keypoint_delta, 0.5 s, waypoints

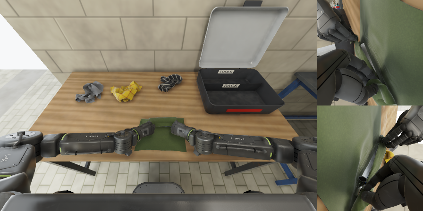R 100 571 302, 11 65 75, -99 0 14, 0, tips 12 35 103, 14 47 105, 5 38 53, -9 36 47, -18 36 43. L -58 572 300, -8 66 74, -99 0 -11, 0, tips 13 -37 102, 19 -49 104, 5 -48 104, -9 -36 47, -18 -35 42. Base. Head 0 52. Camera 604, 0 79 61, 100 0 0

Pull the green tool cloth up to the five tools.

R500517487500495503500495503t502512495i502488495m500500500r500500500l500500500 L500517487501494505501494505t501491496i500505498m500505498r500500500l501501501 B500500500
